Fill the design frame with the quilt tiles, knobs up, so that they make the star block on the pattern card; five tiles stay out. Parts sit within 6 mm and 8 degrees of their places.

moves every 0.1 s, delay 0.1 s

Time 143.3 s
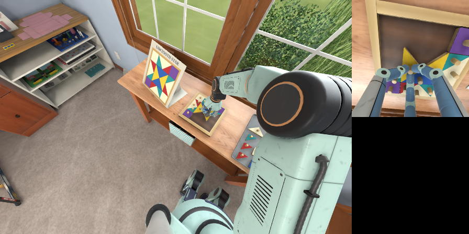C563 R552659339500600500449500586008t500489646i510506646m489506646e553538275

Rt500498500i501501500m499501500
R500500500t500497500i503502500m497502500
Rt500496500i504502500m496502500
Ri503502500m497502500
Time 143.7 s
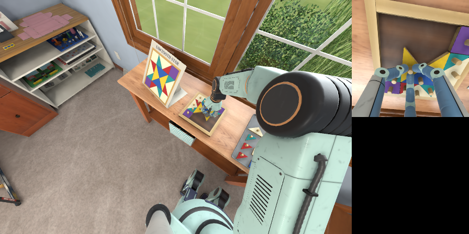C563 R552659339500600500449500586014t500485646i513507646m487507646e553538275

Rt500497500i503502500
R500498500m499501500
R500492500m499501500
R501486500t500499500
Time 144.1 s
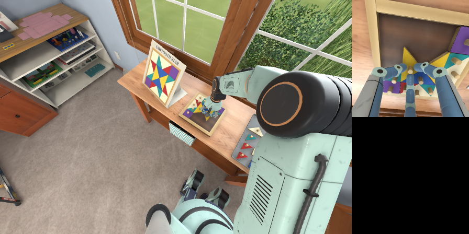C563 R552658339500600500449500586020t500482646i516509646m485509646e553537274

R504482499
R510482497500501500500
R524486492500502500500
R539492488499504500500
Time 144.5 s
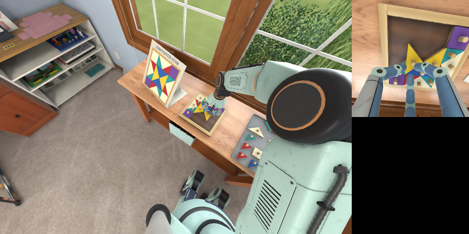C563 R557651337500600501450500587021t500482646i516509646m484509646e556533270

R552496484499506500500
R559499481500507500500
R562500480500507500500
R564500480500507500500
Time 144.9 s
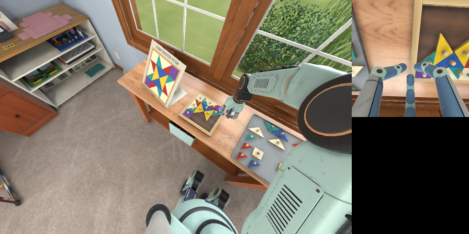C563 R582650330500600500459500591021t500482646i516509646m484509646e566531266

R563500481500507500500
R563500480499507499500
R563501480499507499500
R563500480500507499500
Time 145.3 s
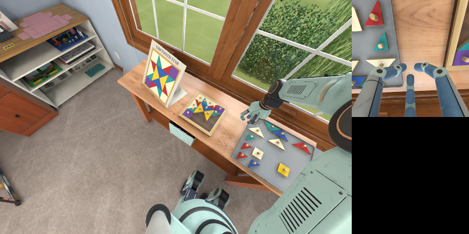C563 R610650322499600500468500595021t500482646i516509646m484509646e578533262

R564500480500507499500
R562500480500506500500
R562500481500506499500
R560502482500507499500
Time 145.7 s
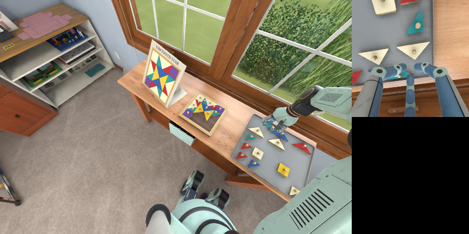C563 R638649313499600500478500598021t500482646i516509646m484509646e591539259

R552506484500506499500
R541510487500505499500
R526513491
R514513495500501499500
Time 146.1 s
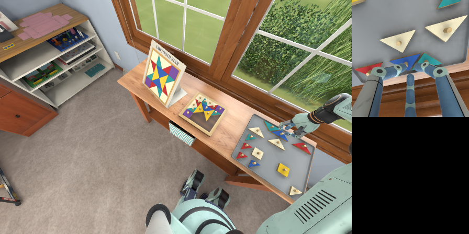C563 R656653308499600500485500599021t500482646i516509646m484509646e600548257

R506510499
R502507500
R500504500500500500500
hold
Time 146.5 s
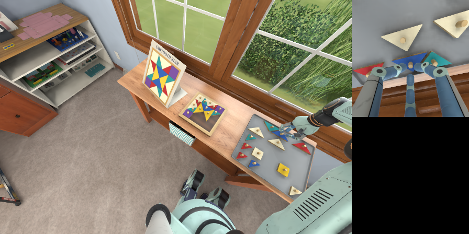C563 R658657307500600500486500599021t500482646i516509646m484509646e602551257

hold
R499505500
R499510500
R500511500t500503499i496498498m504498498
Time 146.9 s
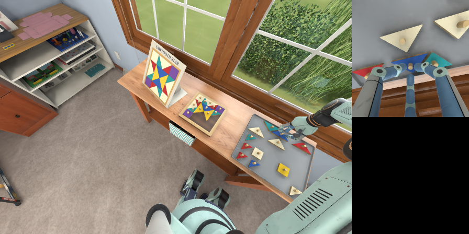C563 R658659307500600500486500599021t500482646i516509646m484509646e602552258

R500509500t500504500i497498500m504498500
R500506500
Rt500503501i498499501m502499501
R500501500t500504501i497498501m503498501
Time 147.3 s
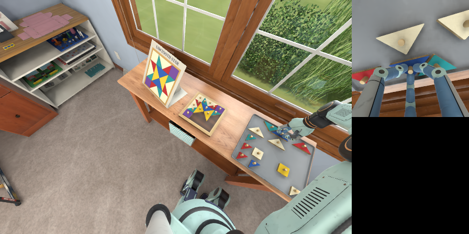C563 R658662307500600500486500599013t500486646i513507646m488507646e603553258

Rt500504500i496498500m504498500
Rt500505500i496498500m505497500
Rt500502499i497499498m503498498
R500499500t500505497i493496496m507496495
R500491500t500508495i490494493m511494493
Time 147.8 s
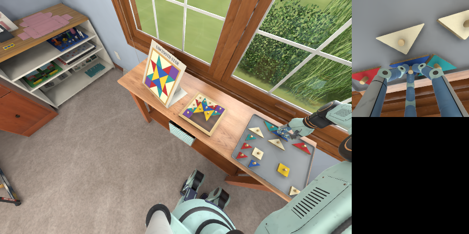C563 R658662307500600500486500599009t500488647i511506647m489506647e603553258

R499481500i490494494m510494494
R497474501
R493474502i491495495
R480480506
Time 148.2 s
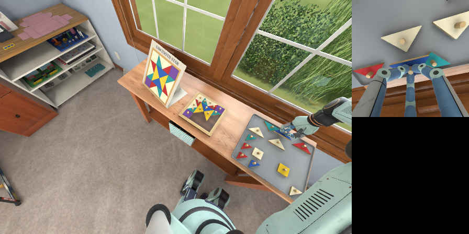C563 R657653308500600500486500599007t500489646i510506646m490506646e600547257

R465487510
R452493513
R443497515
R440500516
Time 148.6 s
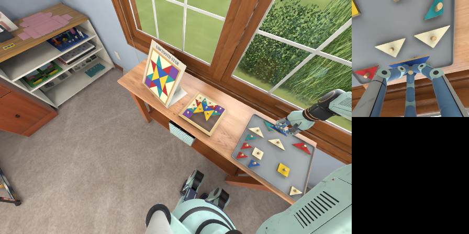C563 R640648312500600500486500599007t500489646i510506646m490506646e590537258

R439500516
R439500516
R439499516
R439499517
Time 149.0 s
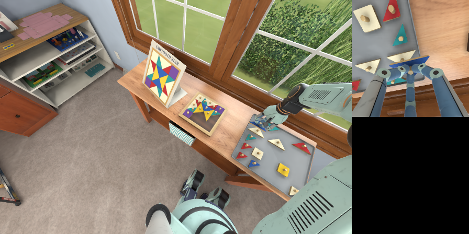C563 R612648319500600500486500599007t500489646i510506646m490506646e577531260

R440500516
R439500516
R439500516
R438500517
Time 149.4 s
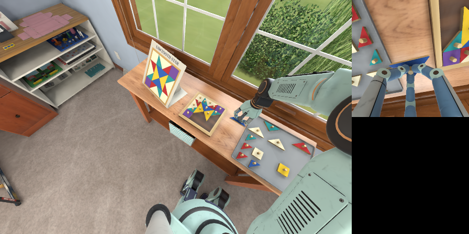C563 R585648325500600500486500599007t500489646i510506646m490506646e566529263

R439500516
R440501516
R442501516
R449505514
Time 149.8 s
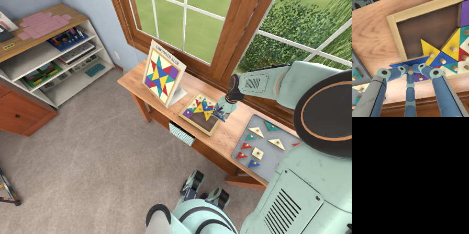C563 R559648332500600500486500599007t500489646i510506646m490506646e555530267

R457509512
R471513507
R484514504
R493511502
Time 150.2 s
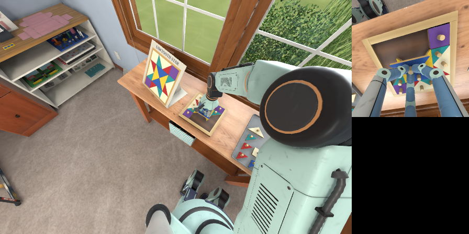C563 R542653336500600500486500599007t500489646i510506646m490506646e549534272

R498508501
R500504500
hold
R501500500
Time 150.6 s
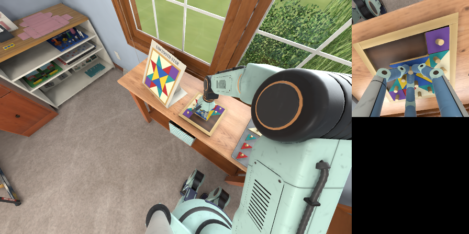C563 R541655337500600500486500599007t500489646i510506646m490506646e549535273

hold
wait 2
R500501499
R500503499
R501505500
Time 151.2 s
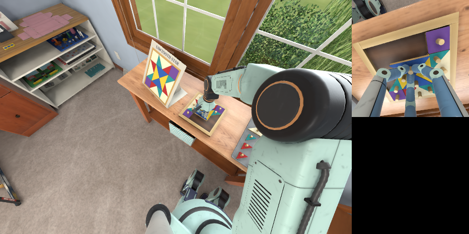C563 R541656337499600500486500599007t500489646i510506646m490506646e549535273

R501505500
R500505500
R500505501
R501505503
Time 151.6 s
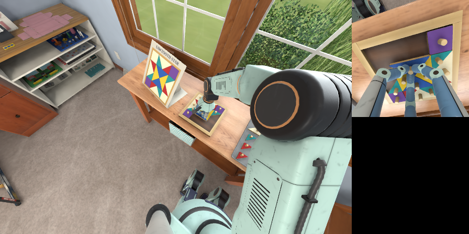C563 R541658337499600500486500599007t500489646i510506646m490506646e549537274

R501504503
R500502501t500503499i495497498m505497498
R500501500t500501500i499500500m501500500
R500501500t500498500i502501500m498501500
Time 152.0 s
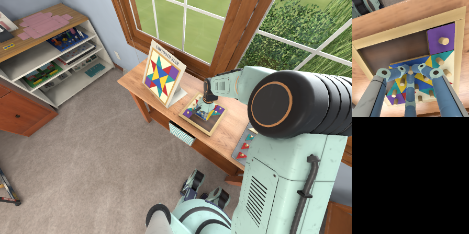C563 R542659338499600500486500599009t500489647i511506647m489506647e549538275

Rt500496500i504502500m496502500
Rt500494499i505503499m495503499
Rt500494500i504503500
Rt500497500i502501500
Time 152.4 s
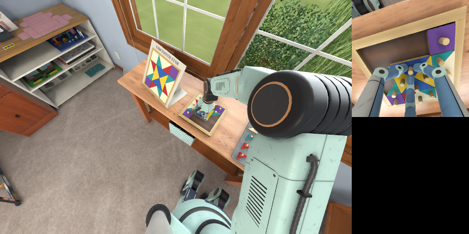C563 R542660337499600500486500599019t500483646i515509646m485509646e549538275

hold
hold
hold
R500493500
R500485500
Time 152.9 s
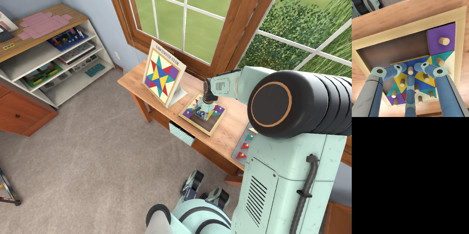C563 R542659337499600500486500599021t500482646i516509646m484510646e549537275

R502481498
R505481494500501500500
R514485484500503500500
R523490472499505500500
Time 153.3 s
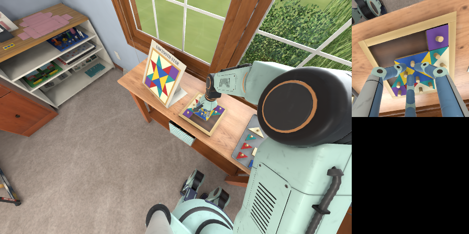C563 R545651334499600500488500599021t500482646i516509646m484510646e551531269

R531495461499507500500
R536498453500509500500
R539499450500509500500
R540500450499509499500
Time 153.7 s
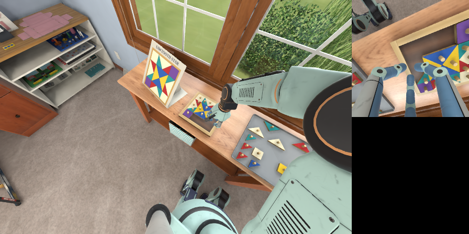C563 R560649315499600501500499600021t500482646i516509646m484510646e558522258

R540500450499510499500
R539500451499510500500
R539500451499509500500
R538501452499509499500
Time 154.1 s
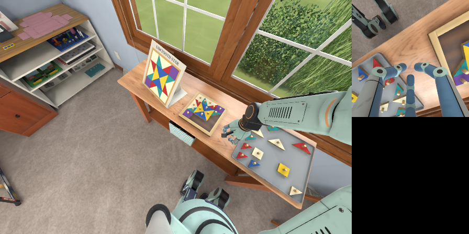C563 R578650293499600500515500599021t500482646i516509646m484510646e564515247

R534504457499508499500
R527508465499506500500
R519512477499504500500
R511514487500503499500
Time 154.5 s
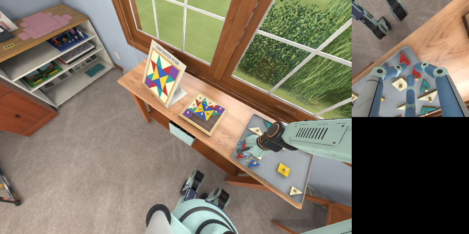C563 R590653278499600500524500597021t500482646i516509646m484510646e569515242

R505512494
R501508498
R500504500
hold
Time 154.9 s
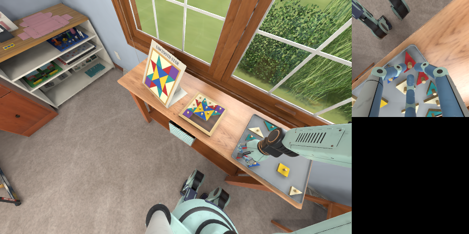C563 R591657276500600500525500597021t500482646i516509646m484510646e571516244

hold
R500505500
R501510499t500502500i498499500m502498500
R501511499t500503499i496498499m503498499
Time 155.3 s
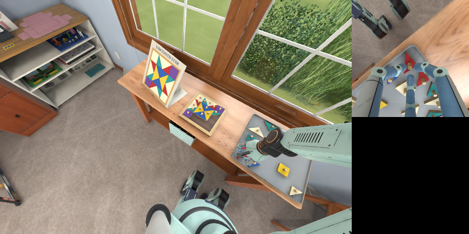C563 R592659276500600500525500597021t500482646i516509646m484509646e573518245

R500510499t500504500i497498500m503498500
R500507500t500504501i497498501m503498501
R500503500t500503501i497499501
R500501500t500505500i496498500m504498500
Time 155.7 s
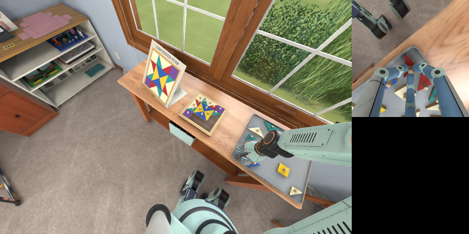C563 R592662276500600500525500597012t500487647i512507647m487507647e574520247

Rt500506500i495497500m505497500
Rt500501499i498499499m502499499
Rt500504497i494497496m505497496
R500499500t500507496i490495494m510494494
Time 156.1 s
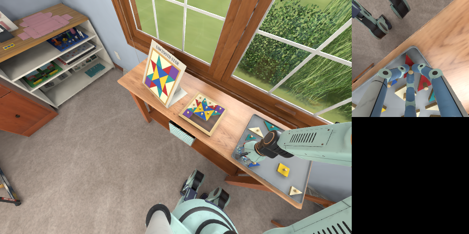C563 R592662276500600500525500597009t500488647i510506647m489507647e574520248

R500490500t500508496i490494494m510494494
R500480500
R498474502
R495474505i491495495
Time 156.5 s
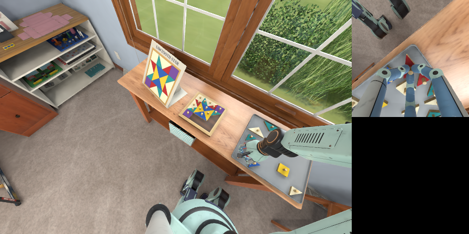C563 R591655276500600501525499597007t500489646i510506646m489506646e570515242

R486479514
R476487524
R467494533
R461498538
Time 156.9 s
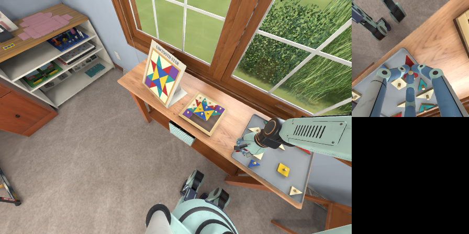C563 R581648286500600500525500597007t500489646i510506646m489506646e564513242

R459500541
R458501542
R458501541
R457501541
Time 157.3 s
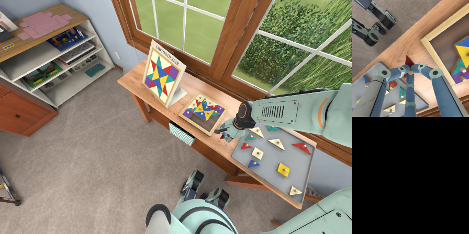C563 R563648304501600500525500597007t500489646i510506646m489506646e558517251

R457501542
R457500542
R458500541
R460502539
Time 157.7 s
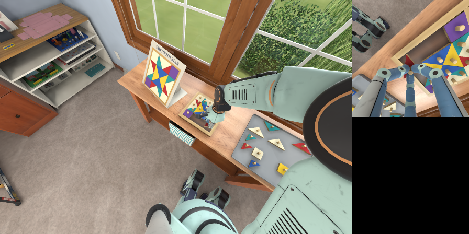C563 R544648322500600500525500597007t500489646i510506646m489506646e551523262

R465506535
R470509529
R480512519
R489514511
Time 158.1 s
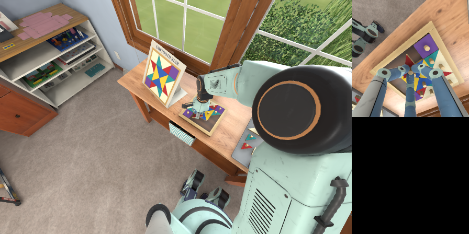C563 R531651334500600500525500597007t500489646i510506646m489506646e544532271

R496512505
R499508501
R500504500
hold
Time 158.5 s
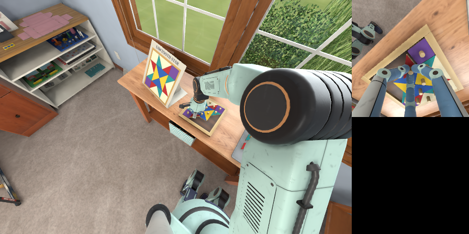C563 R529655335500600500525500597007t500489646i510506646m489506646e543534273

hold
R500501500
R500502500
R499504499500499500500
R499505499
